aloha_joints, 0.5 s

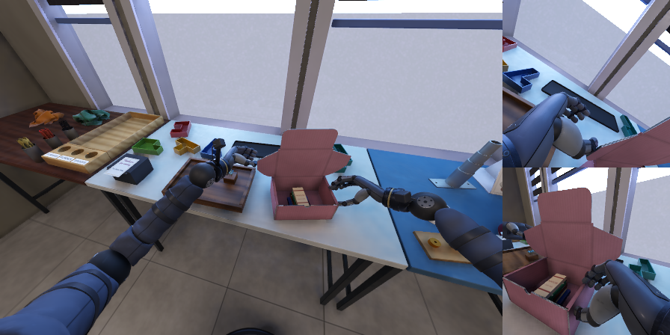R joints 22 64 -29 98 112 -33 -11, 554 -267 85, 11 68 -73, 93 18 31, 45, tips 14 16 124, 22 76 125, 4 76 126, -13 77 122, -27 79 109. L joints 37 25 -38 101 29 -41 92, 646 21 162, 30 -89 -35, -95 -32 -1, 43, tips 14 -19 124, 21 -77 125, 4 -76 125, -13 -77 122, -28 -79 109. Torso joints 618. Base. Head 4 41. Camera 133 6 558, 76 5 -65, 6 -100 0
[0.646, 0.435, -0.660, 1.758, 0.498, -0.710, 1.603, 0.45, 0.014, -0.019, 0.124, 0.021, -0.077, 0.125, 0.004, -0.076, 0.125, -0.013, -0.077, 0.122, -0.028, -0.079, 0.109, 0.381, 1.112, -0.510, 1.707, 1.960, -0.576, -0.187, 0.47, 0.014, 0.016, 0.124, 0.022, 0.076, 0.125, 0.004, 0.076, 0.126, -0.013, 0.077, 0.122, -0.027, 0.079, 0.109, 0.618, 0.000, 0.000, 0.000, 0.062, 0.713]

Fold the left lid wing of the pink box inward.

[0.633, 0.409, -0.701, 1.811, 0.473, -0.729, 1.620, 0.47, 0.015, -0.017, 0.124, 0.021, -0.077, 0.125, 0.004, -0.076, 0.125, -0.013, -0.077, 0.122, -0.028, -0.080, 0.109, 0.391, 1.107, -0.525, 1.701, 1.946, -0.583, -0.175, 0.45, 0.015, 0.018, 0.124, 0.019, 0.076, 0.125, 0.004, 0.077, 0.126, -0.013, 0.078, 0.122, -0.027, 0.079, 0.109, 0.617, 0.000, 0.000, 0.000, 0.064, 0.713]
